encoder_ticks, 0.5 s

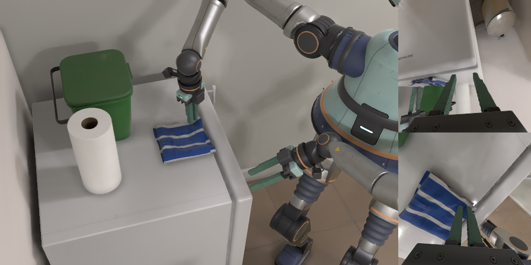R joints 10 106 -34 113 -82 65 106, 289 -469 45, -6 1 -100, -100 3 6, 8. L joints 80 -2 -111 108 18 -61 88, 359 -188 45, 52 -59 -62, 75 66 0, 40. Torso joints 350. Camera 1081 198 1113, -53 -42 -74, -64 77 1
2160,3257,1658,3336,1114,2793,3258,8,2954,2025,781,3279,2252,1354,3054,40,350

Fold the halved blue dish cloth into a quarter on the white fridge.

2132,3212,1657,3317,1065,2778,3277,9,2954,2025,781,3278,2252,1355,3053,40,350
